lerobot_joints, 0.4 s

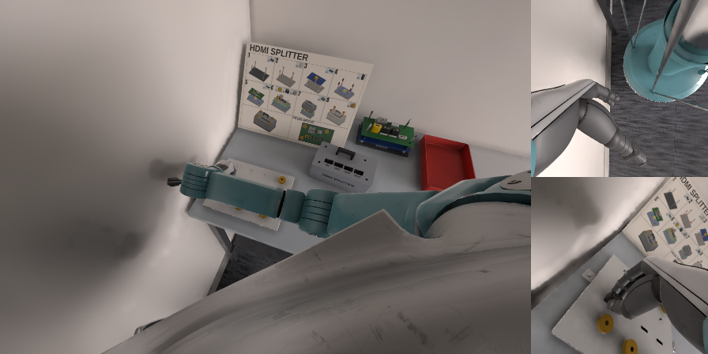R joints 30 -2 -51 76 -17 -97 90, 466 -65 884, 0 0 -100, 71 -71 0, 11, tips 15 33 124, 21 60 125, 4 60 125. L joints -34 12 -9 79 10 -49 7, -22 256 644, -71 0 -70, -70 3 71, 96, tips 15 12 123, 21 -106 124, 4 -106 125. Torso joints 437. Base. Head -26 57. Camera 94 -30 1480, 49 -23 -84, -43 -90 0
{"right_j1.pos": 30.4, "right_j2.pos": -1.7, "right_j3.pos": -50.6, "right_j4.pos": 76.4, "right_j5.pos": -16.8, "right_j6.pos": -97.1, "right_j7.pos": 90.2, "right_grip.pos": 12, "right_thumb_x.pos": 15.5, "right_thumb_y.pos": 33.5, "right_thumb_z.pos": 124.0, "right_index_x.pos": 20.8, "right_index_y.pos": 59.7, "right_index_z.pos": 125.3, "right_middle_x.pos": 4.3, "right_middle_y.pos": 59.7, "right_middle_z.pos": 125.4, "left_j1.pos": -34.1, "left_j2.pos": 12.3, "left_j3.pos": -9.2, "left_j4.pos": 79.4, "left_j5.pos": 9.6, "left_j6.pos": -49.4, "left_j7.pos": 6.5, "left_grip.pos": 100, "left_thumb_x.pos": 15.1, "left_thumb_y.pos": 12.0, "left_thumb_z.pos": 123.1, "left_index_x.pos": 21.2, "left_index_y.pos": -105.7, "left_index_z.pos": 124.2, "left_middle_x.pos": 4.1, "left_middle_y.pos": -106.2, "left_middle_z.pos": 125.3, "t1.pos": 436.7, "forward.pos": 0.0, "left.pos": 0.0, "turn_left.pos": 0.0, "pan.pos": -25.5, "tilt.pos": 57.4}

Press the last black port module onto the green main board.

{"right_j1.pos": 30.7, "right_j2.pos": 2.1, "right_j3.pos": -47.9, "right_j4.pos": 89.6, "right_j5.pos": -15.6, "right_j6.pos": -106.4, "right_j7.pos": 84.3, "right_grip.pos": 0, "right_thumb_x.pos": 16.4, "right_thumb_y.pos": 47.9, "right_thumb_z.pos": 120.0, "right_index_x.pos": 20.9, "right_index_y.pos": 49.5, "right_index_z.pos": 122.5, "right_middle_x.pos": 4.3, "right_middle_y.pos": 53.5, "right_middle_z.pos": 123.6, "left_j1.pos": -34.1, "left_j2.pos": 12.2, "left_j3.pos": -9.2, "left_j4.pos": 79.5, "left_j5.pos": 9.6, "left_j6.pos": -49.4, "left_j7.pos": 6.6, "left_grip.pos": 100, "left_thumb_x.pos": 15.1, "left_thumb_y.pos": 12.0, "left_thumb_z.pos": 123.1, "left_index_x.pos": 21.2, "left_index_y.pos": -105.6, "left_index_z.pos": 124.2, "left_middle_x.pos": 4.1, "left_middle_y.pos": -106.2, "left_middle_z.pos": 125.3, "t1.pos": 436.7, "forward.pos": -0.1, "left.pos": 0.1, "turn_left.pos": 0.0, "pan.pos": -25.4, "tilt.pos": 57.4}
